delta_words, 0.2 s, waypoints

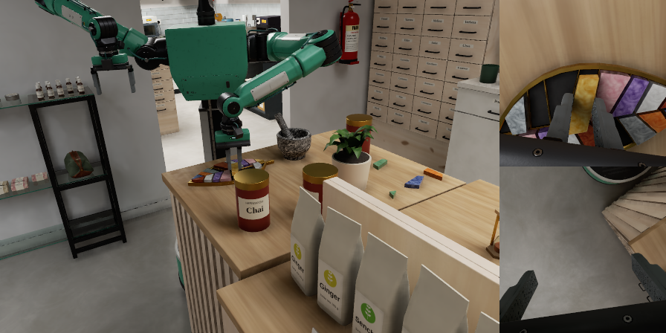R -489 292 1363, 0 100 0, 100 0 2, 110. L -79 530 1192, 0 100 -1, -100 0 -10, 23. Base. Camera 581, -2 41 91, 100 5 0

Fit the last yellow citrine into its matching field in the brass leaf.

R right 0 tipaway 0 L down 2 near 1 close 23 B500500500
